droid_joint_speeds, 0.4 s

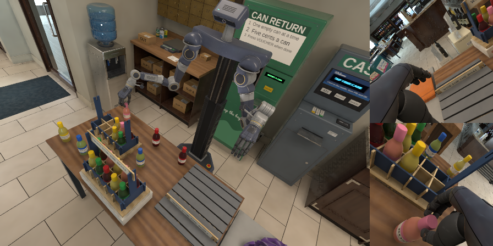R joints 61 22 -26 82 31 -72 -37, 472 -444 133, 0 0 -100, 100 1 0, 20, tips 15 28 124, 24 63 126, 6 62 125, -9 40 61, -21 39 55. L joints 80 31 -37 118 46 -91 -14, 424 409 347, 24 1 -97, -97 -4 -24, 96, tips 15 12 123, 21 -106 124, 4 -106 125, -13 -107 122, -28 -104 102. Torso joints 786. Base. Camera 1110 487 1013, -63 -38 -67, -63 76 15

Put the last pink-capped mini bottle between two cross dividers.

[-0.02, 0.13, 0.03, 0.21, 0.01, -0.30, 0.17, 0.95, 0.000, 0.010, -0.005, -0.002, -0.003, -0.002, 0.001, -0.004, -0.002, -0.002, 0.002, -0.008, -0.003, 0.004, -0.006, 0.00, 0.00, 0.00, 0.00, 0.00, 0.00, 0.00, 0.00, 0.000, 0.000, 0.000, 0.000, 0.000, 0.000, 0.000, 0.000, 0.000, 0.000, 0.000, 0.000, 0.000, 0.000, 0.000, 0.000, 0.000, 0.000, 0.000]
